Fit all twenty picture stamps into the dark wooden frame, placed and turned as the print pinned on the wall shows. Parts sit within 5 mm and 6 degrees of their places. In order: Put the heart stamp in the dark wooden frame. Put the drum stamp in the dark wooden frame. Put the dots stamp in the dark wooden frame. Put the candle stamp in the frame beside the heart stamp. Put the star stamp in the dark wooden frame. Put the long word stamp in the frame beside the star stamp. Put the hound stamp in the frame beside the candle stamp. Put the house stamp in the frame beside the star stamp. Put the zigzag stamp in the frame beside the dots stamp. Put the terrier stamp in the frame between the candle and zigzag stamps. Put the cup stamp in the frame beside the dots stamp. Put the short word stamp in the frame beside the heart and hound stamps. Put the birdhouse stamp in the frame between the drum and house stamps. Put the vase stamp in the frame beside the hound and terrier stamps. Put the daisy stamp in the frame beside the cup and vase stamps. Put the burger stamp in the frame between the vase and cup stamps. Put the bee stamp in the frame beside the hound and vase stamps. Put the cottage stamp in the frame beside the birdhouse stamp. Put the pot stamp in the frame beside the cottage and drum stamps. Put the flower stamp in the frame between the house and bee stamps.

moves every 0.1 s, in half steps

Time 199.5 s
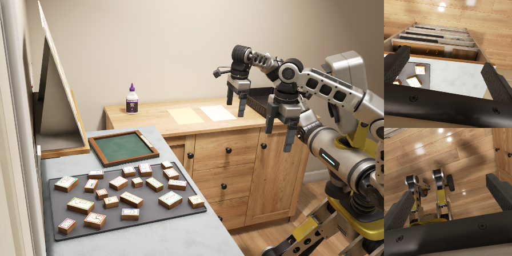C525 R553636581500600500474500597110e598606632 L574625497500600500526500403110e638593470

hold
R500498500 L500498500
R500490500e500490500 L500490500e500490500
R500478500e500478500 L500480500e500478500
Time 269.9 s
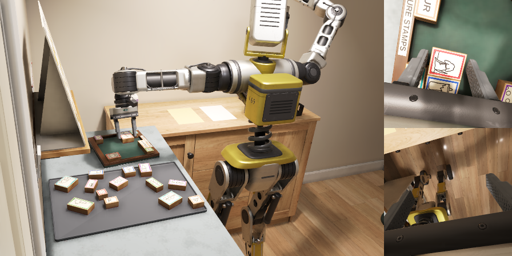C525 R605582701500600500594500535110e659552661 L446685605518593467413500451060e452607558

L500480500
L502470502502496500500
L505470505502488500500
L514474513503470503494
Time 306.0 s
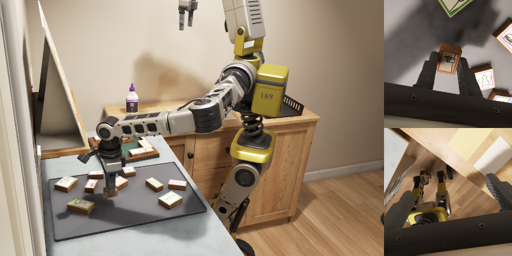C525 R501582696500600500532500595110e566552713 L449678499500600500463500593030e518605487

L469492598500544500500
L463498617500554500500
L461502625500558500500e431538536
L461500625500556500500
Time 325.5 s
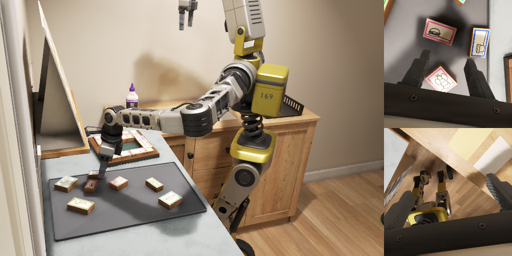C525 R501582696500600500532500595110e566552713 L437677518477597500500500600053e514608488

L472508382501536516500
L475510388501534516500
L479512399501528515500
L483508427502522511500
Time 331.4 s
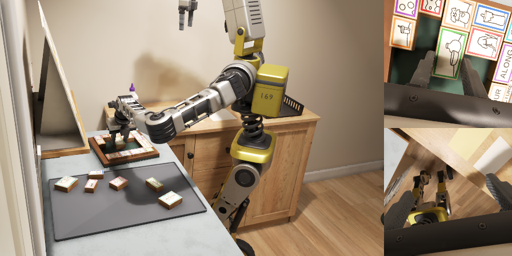C525 R501582696500600500532500595110e566552713 L439685593482593533588500548040e486628514

L500500500500500500509
hold
hold
L500498500
L500486500
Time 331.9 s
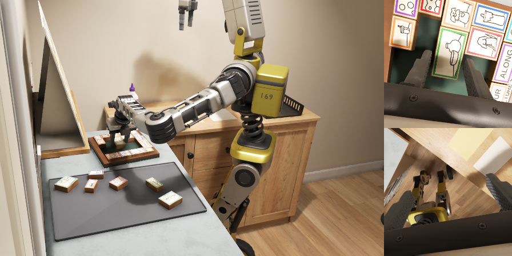C525 R501582696500600500532500595110e566552713 L439685593482593533588500548049e486628514

L500474498
L506470489498500500500
L516472475496498499494
L531478449493494496500
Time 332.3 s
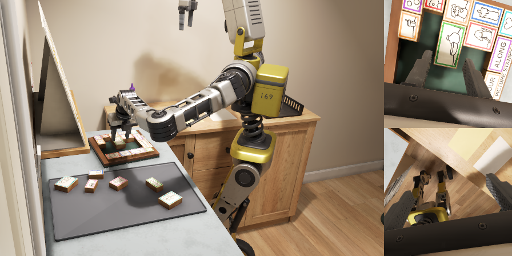C525 R501582696500600500532500595110e566552713 L442678589482594531587501549043e487625511

L549486427491492494500
L561494407490490492500
L567498398488490491500
L567500396486490491500
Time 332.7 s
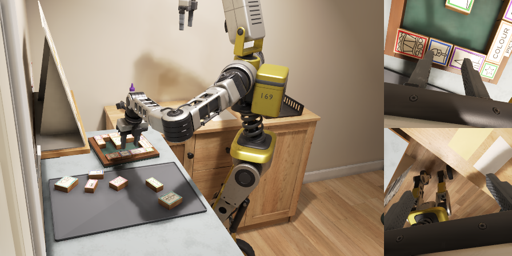C525 R501582696500600500532500595110e566552713 L455677568485597521583501556043e499618497

L568500394486490489500
L568502394486488489500
L570502394486488489500
L570506394488490489500
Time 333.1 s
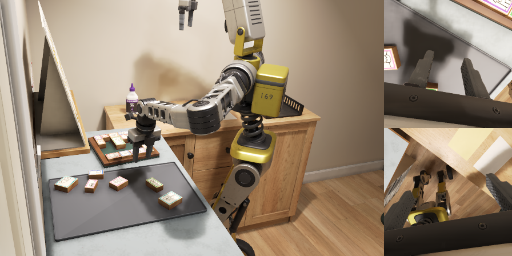C525 R501582696500600500532500595110e566552713 L470677544491599510578501563043e517605487

L567512396488490489500
L562516403488490489500
L556516412490490490500e560460497
L541512435491494492500
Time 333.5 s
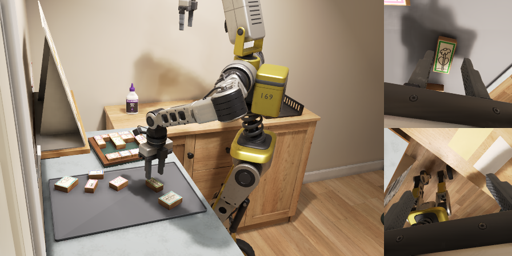C525 R501582696500600500532500595110e566553713 L483680524498600502573500568043e533593484

L524506462495496495500
L512504484
L503502495
hold
hold
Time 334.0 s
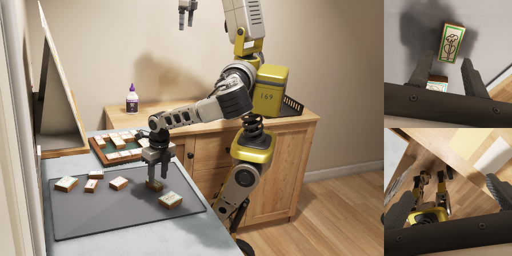C525 R501582696500600500532500595110e566553713 L485681520500600500572500569043e537591484

L500512500
L500524500
L498528500
L498522500
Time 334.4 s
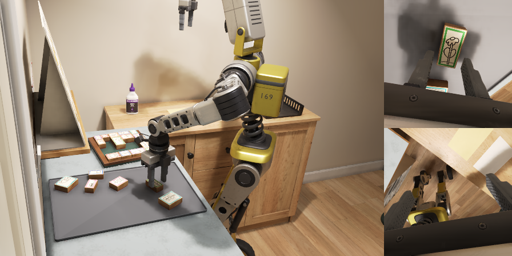C525 R501582696500600500532500595110e566553713 L485685520500600500572500569043e534592484

L500514500
L500504500
hold
L500498500500500500478
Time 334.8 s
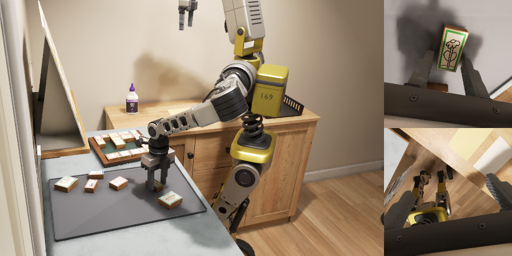C525 R501582696500600500532500595110e566553713 L485687520500600500572500569043e533593484

L500500500
hold
hold
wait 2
L500484500
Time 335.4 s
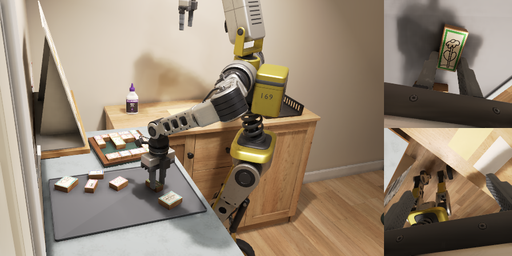C525 R501582696500600500532500595110e566553713 L485687520500600500572500569030e534593484

L500466502
L497460505500498500500
L489464512500492500500
L473474531500480500500
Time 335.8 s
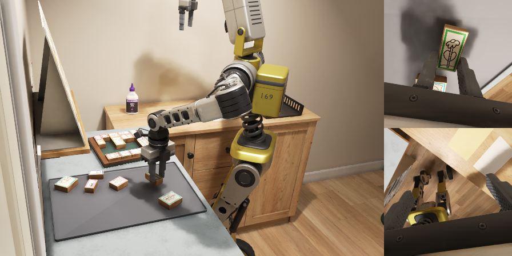C525 R501582696500600500532500595110e566553713 L484679522500600500570500571030e536591484

L455484556500468500500
L436492578500456500500
L423498592500446500500
L419500599500442500500
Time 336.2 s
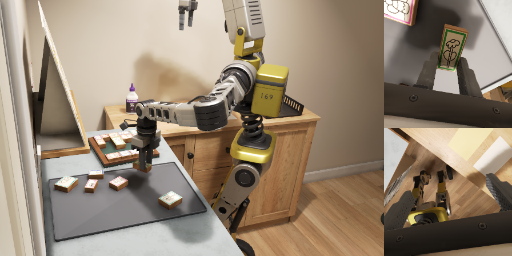C525 R501582696500600500532500595110e566553713 L471677538500600500544500590030e518604486

L419500599500440500500e388572554
L419500599500440502500e393562569
L417500601500442502500
L419502601500442500500
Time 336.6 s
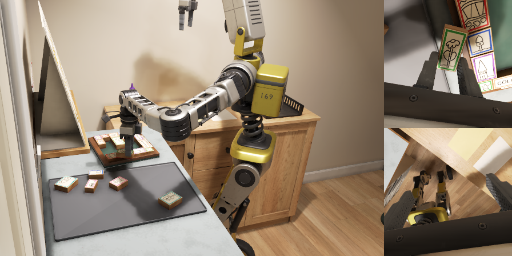C525 R501582696500600500532500595110e566552713 L453677560500600500501500600030e495619501

L419500599500442502500
L424502594502446502500
L433506584502452502500
L452508559500464502500
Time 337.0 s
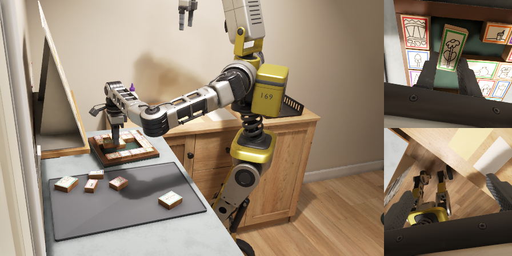C525 R501582696500600500532500595110e566552713 L437677580501600500461500592030e480626523

L472508537500478502500
L486506515
L495504503502498500500
hold
